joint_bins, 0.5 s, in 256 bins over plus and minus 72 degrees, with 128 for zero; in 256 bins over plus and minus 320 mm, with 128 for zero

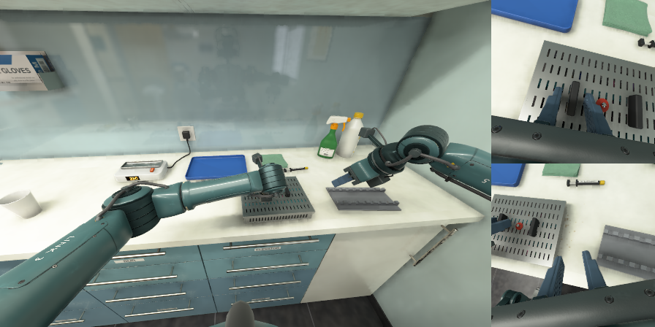R joints 67 73 -58 114 -100 70 14, 497 -303 148, 49 23 -84, 43 -90 1, 30. L joints 73 1 -83 82 -146 89 82, 551 -65 57, 62 4 -79, 6 -100 0, 34. Torso joints 421. Base. Head -1 34. Camera 118 -2 468, 83 -2 -55, -3 -100 0

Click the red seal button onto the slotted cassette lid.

128 128 128 128 128 128 128 69 134 132 134 133 136 135 123 80 128 128 128 128 128 128
